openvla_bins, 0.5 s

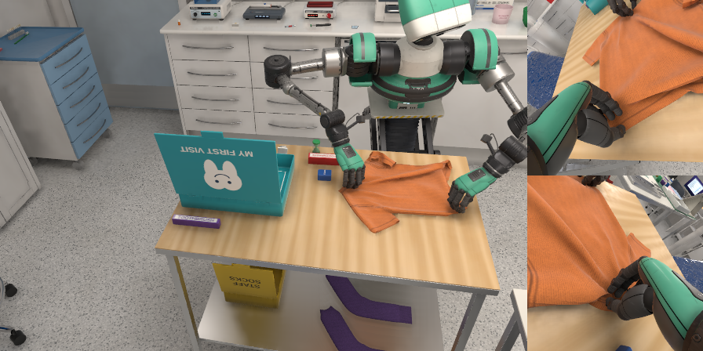R 296 21 1445, 7 79 61, 48 51 -71, 6, tips 15 37 124, 21 58 125, 4 58 125, -12 53 122, -27 54 110. L 601 85 1333, 6 79 62, 99 -13 7, 15, tips 15 -32 125, 21 -62 126, 4 -62 126, -12 -62 122, -28 -64 109. Base. Camera 1739, -6 -79 -62

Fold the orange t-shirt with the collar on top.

128 128 128 128 128 128 16 128 128 128 128 128 128 128 128 128 128 128 128 128 128 128 130 144 108 128 128 128 41 128 128 128 127 128 128 127 129 128 128 128 128 128 128 128 128 128 128
